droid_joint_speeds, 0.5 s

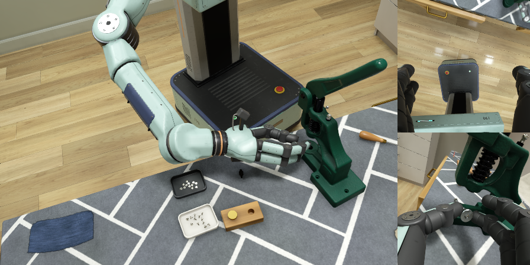R joints 68 91 75 63 -46 72 -49, 705 -347 63, 42 86 -27, 88 -32 34, 20, tips 0 -13 173, 15 39 178, -15 22 178. L joints -45 38 -8 81 -37 88 107, 525 -86 380, 0 0 -100, 0 -100 0, 152, tips 0 92 177, 15 -91 178, -15 -91 178. Torso joints 518. Camera 1074 -784 811, -56 28 -78, 57 81 -11

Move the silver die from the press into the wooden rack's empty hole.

[0.02, -0.07, -0.02, 0.04, -0.03, -0.05, 0.10, 0.96, 0.000, 0.000, 0.000, 0.000, 0.000, 0.000, 0.000, 0.000, 0.000, 0.00, 0.00, 0.00, 0.00, 0.00, 0.00, 0.00, 0.00, 0.000, 0.000, 0.000, 0.000, 0.000, 0.000, 0.000, 0.000, 0.000, 0.001]
